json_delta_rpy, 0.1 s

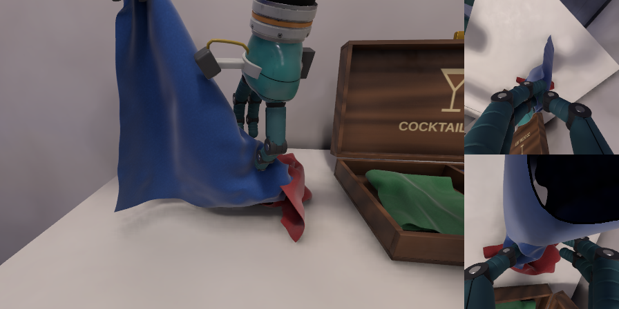R 509 9 107, 36 14 -92, 86 34 38, 50, tips 0 -34 146, 12 33 147, -12 33 147. L 448 139 289, 11 -16 -98, 83 56 0, 0, tips 0 -2 143, 12 -1 145, -12 -6 149. Base. Head 6 22. Camera 201 9 214, 92 9 -37, 10 -99 0

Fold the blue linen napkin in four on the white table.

{}
